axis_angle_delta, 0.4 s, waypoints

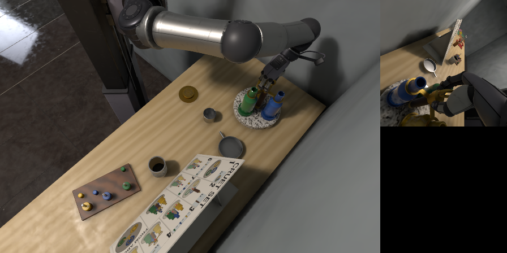R 464 -217 172, 0 0 -100, -81 -59 0, 21, tips 12 20 104, 21 53 105, 6 55 105, -8 34 52. Base. Camera 188 -687 873, 1 42 -91, 100 -2 0

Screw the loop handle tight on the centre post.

position: 0.0 0.2 0.0; rotation: 0.00 0.00 -1.00 62.0; gripper: 0.6; thumb: 0.3 1.3 -0.3; index: -0.2 -0.6 -0.2; middle: 0.0 -0.8 -0.3; ring: 0.0 0.0 -0.2
base: 0.1 0.0 0.1
